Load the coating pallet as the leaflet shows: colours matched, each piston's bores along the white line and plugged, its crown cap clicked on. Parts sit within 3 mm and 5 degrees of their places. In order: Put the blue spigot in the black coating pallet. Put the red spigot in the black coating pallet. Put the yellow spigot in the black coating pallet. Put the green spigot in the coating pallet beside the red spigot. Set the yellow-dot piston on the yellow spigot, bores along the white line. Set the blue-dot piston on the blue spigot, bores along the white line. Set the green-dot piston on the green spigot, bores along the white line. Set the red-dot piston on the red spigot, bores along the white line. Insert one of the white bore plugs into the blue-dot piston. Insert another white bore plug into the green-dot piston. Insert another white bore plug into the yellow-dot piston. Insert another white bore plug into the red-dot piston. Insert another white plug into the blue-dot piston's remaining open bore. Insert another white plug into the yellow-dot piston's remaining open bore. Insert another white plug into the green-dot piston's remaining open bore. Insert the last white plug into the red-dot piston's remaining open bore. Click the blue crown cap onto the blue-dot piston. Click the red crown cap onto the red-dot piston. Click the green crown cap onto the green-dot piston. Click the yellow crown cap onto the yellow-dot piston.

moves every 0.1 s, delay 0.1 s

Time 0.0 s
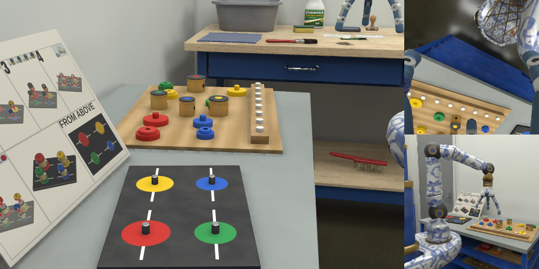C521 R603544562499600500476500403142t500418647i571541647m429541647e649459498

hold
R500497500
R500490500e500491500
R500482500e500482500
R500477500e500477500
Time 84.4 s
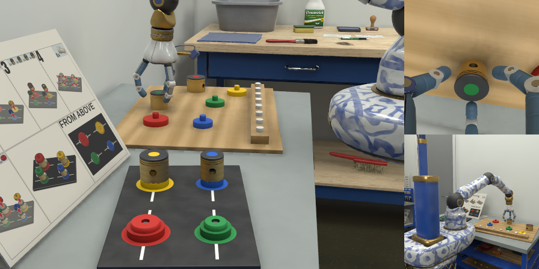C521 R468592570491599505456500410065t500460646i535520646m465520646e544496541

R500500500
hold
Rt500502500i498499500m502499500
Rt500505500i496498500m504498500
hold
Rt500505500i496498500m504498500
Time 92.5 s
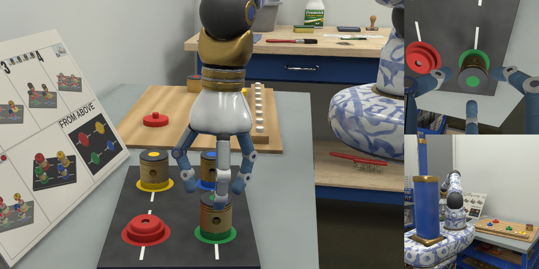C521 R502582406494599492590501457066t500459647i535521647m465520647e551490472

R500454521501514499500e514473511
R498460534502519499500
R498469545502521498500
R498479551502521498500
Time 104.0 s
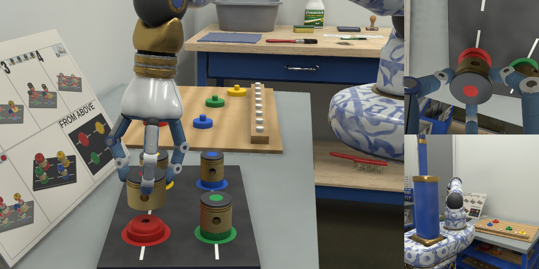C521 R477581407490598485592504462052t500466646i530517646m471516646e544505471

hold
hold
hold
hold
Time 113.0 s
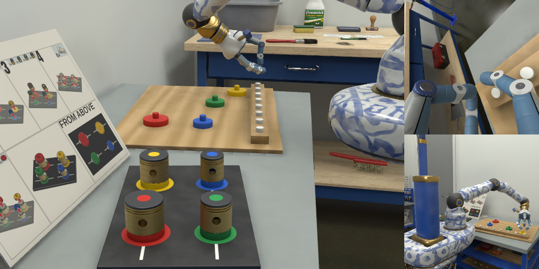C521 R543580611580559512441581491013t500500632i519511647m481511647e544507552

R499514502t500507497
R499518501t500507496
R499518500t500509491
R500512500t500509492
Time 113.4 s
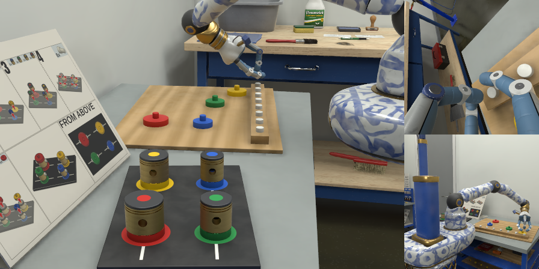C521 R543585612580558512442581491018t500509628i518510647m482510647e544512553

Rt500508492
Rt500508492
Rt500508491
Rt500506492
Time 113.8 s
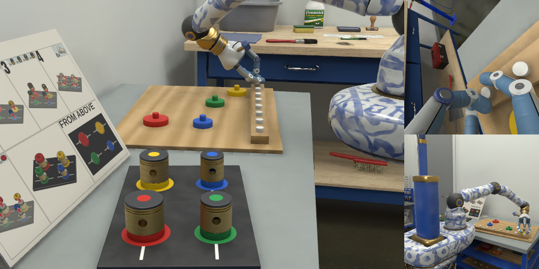C521 R543588612580559512442581491026t500520617i518510647m482510647e543514553

R498500501
R496501501t500502496
R496502501t500501497
R496502501501500500500t500501497
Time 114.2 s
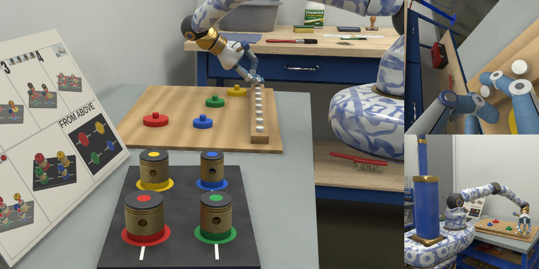C521 R542589612580559512442581491030t500526609i518510647m482510647e543515554

R498503501t500501497
R499505501t500501497
R500505500
R500505500t500500498
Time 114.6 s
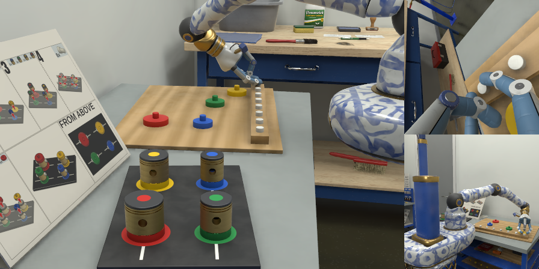C521 R541590612580558512442581492030t500527605i518510647m482510647e543517554

R500505500t500500498
R500505500t500500497
Rt500500499
Rt500501500
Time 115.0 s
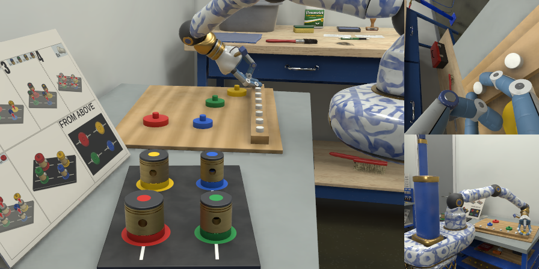C521 R541592612580558512442581492030t500528602i518510647m482510647e543519554

Rt500501501i500501500
Ri501502500m501502500
Ri495499501m505500501
Ri495500501
Rm505500500
Ri494500500m505499500
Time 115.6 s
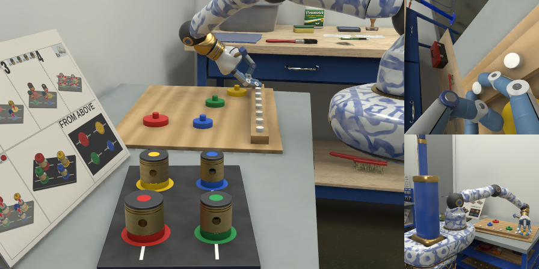C521 R541592612580559512442581492028t500529602i516509648m484509647e543519554

Ri493499498m506499499
Ri492498497m508498498
Ri493499497m508498497
hold
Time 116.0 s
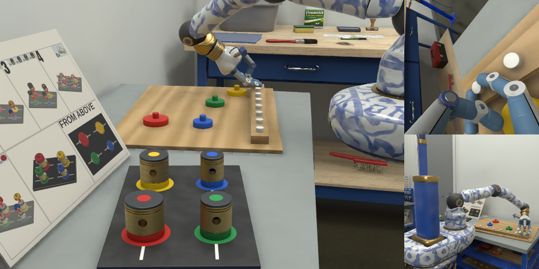C521 R541592612580559512442581492026t500529602i515508648m485508648e543519554

Ri494500497m507499497
Rm506500497
hold
hold
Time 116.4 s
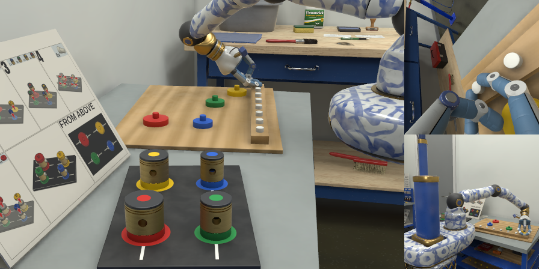C521 R541592612580559512442581492026t500529602i515508647m485508648e543519554

hold
R500499500
R500498500
R500497500
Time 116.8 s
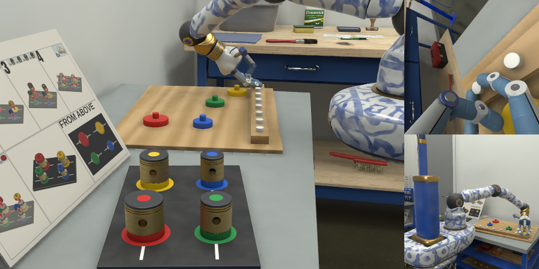C521 R541592612580559512442581492026t500529602i515508647m485509647e543519554

R500495500
R500492500
R500490500
R500490500
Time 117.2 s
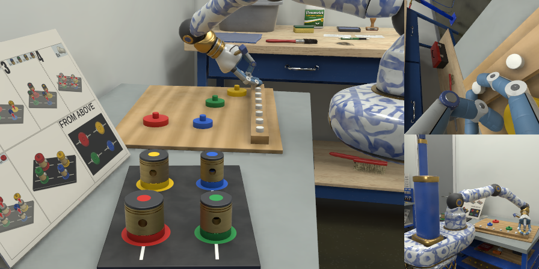C521 R541590612580559512442581492026t500529602i515508647m485509647e543517554

R500488499499499500500
R499475496495498502500
R497461490489497505500
R495460478484495507500
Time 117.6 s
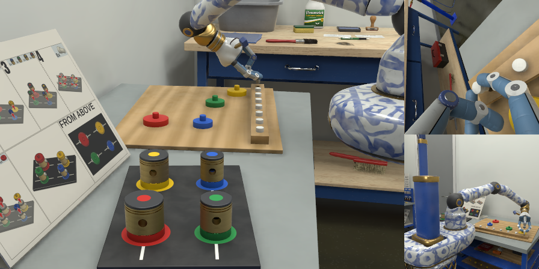C521 R541584612579560512441580489026t500529602i515508647m485509647e544512553

R492467466480493508500
R490477458479492509500
R489484453480492510500
R488489450480492510500e511470484
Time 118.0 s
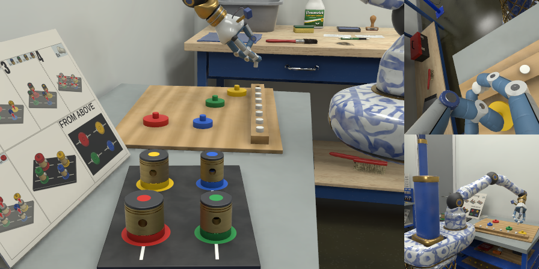C521 R537570599571570503435567463026t500529602i515508647m485509647e549493549

R486491448481492510500
R486494447482493510500
R487496446482492510500
R487498447483492511500
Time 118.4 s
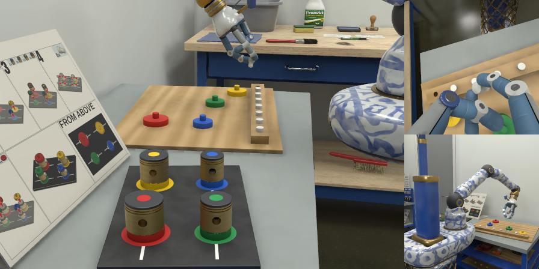C521 R532567577560579491433544440026t500529602i515508647m485509647e554481542

R486498446484492511500
R486499445484492511500
R486500445485492511500
R486501445486492512500
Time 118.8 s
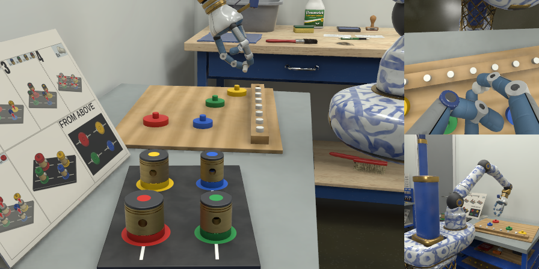C521 R526566554550584480437519425026t500529602i515508647m485509647e559474537

R486501445486492512500
R486502445486492512500
R486503445487492512500
R486504444488492513500
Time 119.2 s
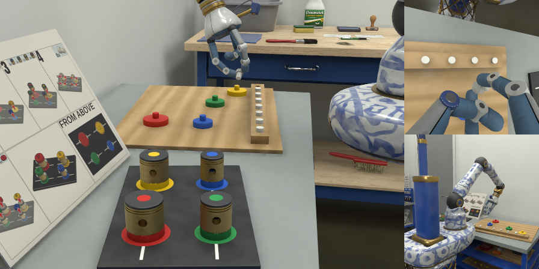C521 R520567531539587469446494416026t500529602i515508647m485509647e562469533

R486505444488492513500
R486505444488492513500
R485506444489492513500
R486508443490493513500
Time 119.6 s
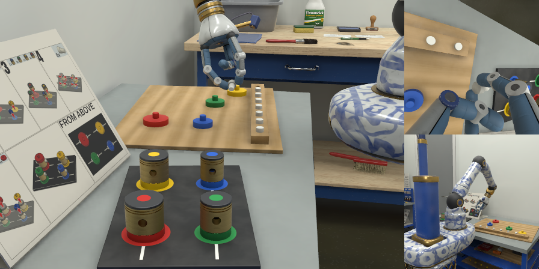C521 R514569508528587459460472413026t500529602i515508647m485509647e563468530

R485509443490493513500
R486511444490493514500
R486513445490493514500
R487517449491494513500
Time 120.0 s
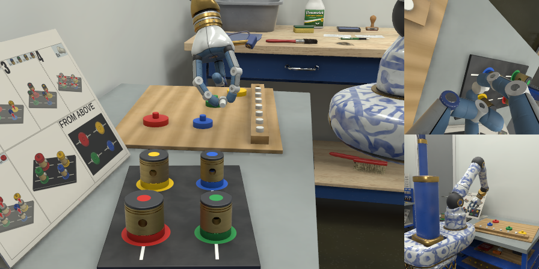C521 R507572484517585450477454414026t500529602i515508647m485509647e560469527

R489520455493494511500
R492521468495496509500e485514497
R495519481496498507500e488512500
R498512492e493508502
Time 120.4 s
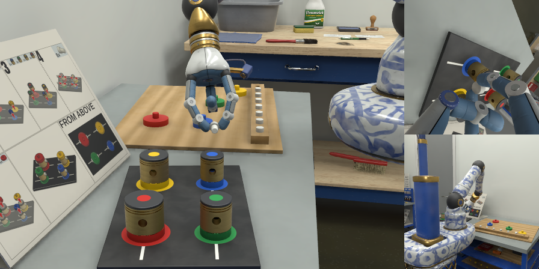C521 R503580465509582443493444418026t500529602i515508647m485509647e553475525

R499505498e497504502
Re500501501
hold
R500501500
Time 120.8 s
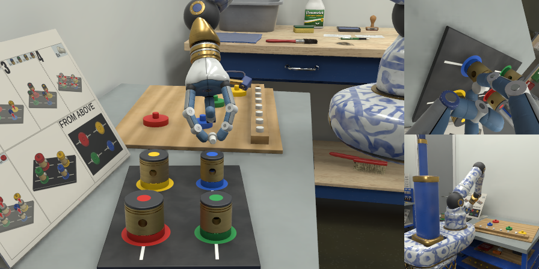C521 R502583463507581442495442419026t500529602i515508647m485509647e552477525

R499505500499499500500
R499510500498499500500
R498516500497499500500
R499519500
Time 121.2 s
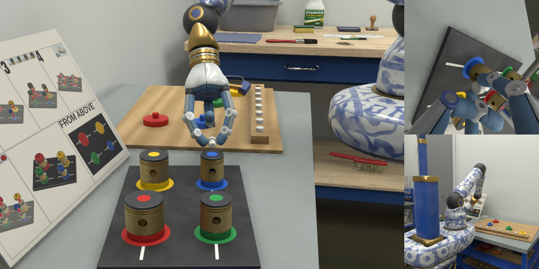C521 R502586463508580440496441420026t500529602i515508647m485509647e550479526

R499519500
R500515500
R500508500
hold
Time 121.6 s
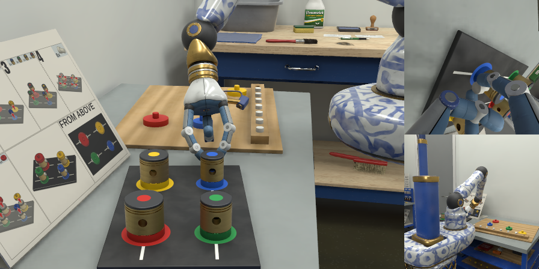C521 R501593463508579439496440420026t500529602i515508647m485509647e546485528

hold
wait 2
R501499498500499500500
R501499496
R500499495
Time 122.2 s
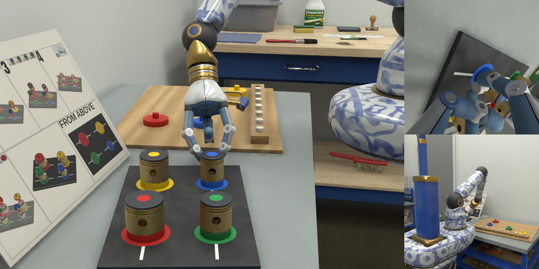C521 R502593463508579440496440420026t500529602i515508647m485509647e546485528

R500500495
R500500495
R500500495
R500499496
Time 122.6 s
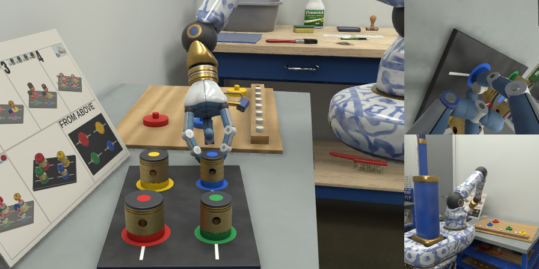C521 R502593461508579440497440420026t500529602i515508647m485509647e546485527

R500499496
R500500495
R500500495
hold
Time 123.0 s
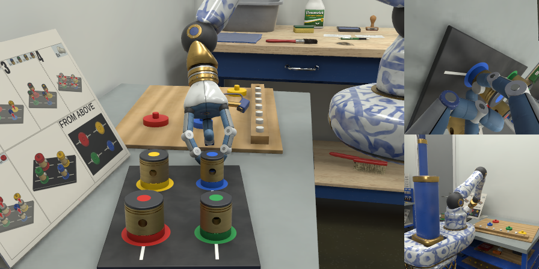C521 R502593459508579440497440420026t500529602i515508647m485509647e545485526

hold
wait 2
Ri502501500m498501500
Ri504502500m496502500
Ri504503500m496503500
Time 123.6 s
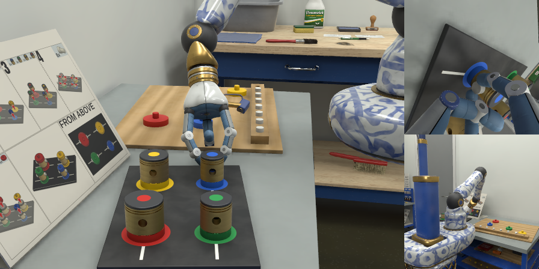C521 R502593458508579440497440420027t500529602i515508647m485509647e545485526

hold
Ri500501500m500501500
Rm501499500
Rm501499499
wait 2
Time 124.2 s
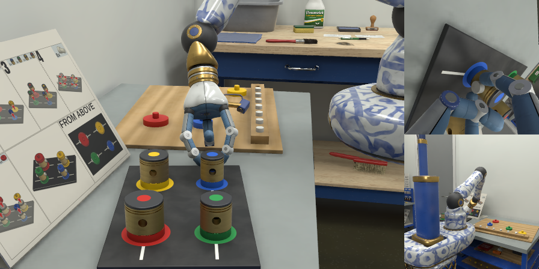C521 R502593458508579440497440420031t500529602i518511647m482511647e545485526

R501489500
R501477500
R501464503502502496500
R501458507505505490500
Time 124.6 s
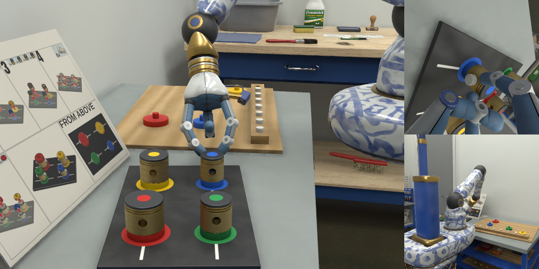C521 R502587458508579440496440420031t500529602i518511647m482510646e547482525

R504459517507508485500
R507464528509511482500
R510473538511512480500
R511482543512512480500
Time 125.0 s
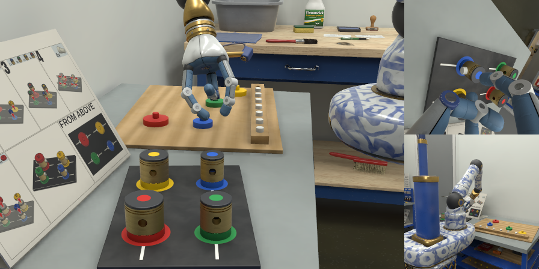C521 R504571467518583447474452416031t500529602i518511647m482510646e555472521

R512488547512512480500
R513492549512511481500
R514495550512511482500
R514497551513511483500e498502502
